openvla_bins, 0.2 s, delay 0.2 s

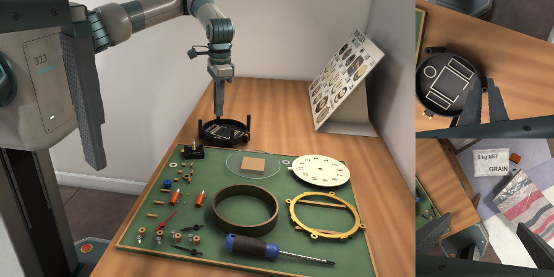R -156 37 265, 0 88 48, -74 33 -59, 128. L 35 -90 1101, 0 87 49, -23 -47 85, 12. Base. Camera 508, 0 -88 -48

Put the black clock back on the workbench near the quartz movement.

128 128 128 128 128 128 255 128 128 128 128 128 128 0 128 128 128
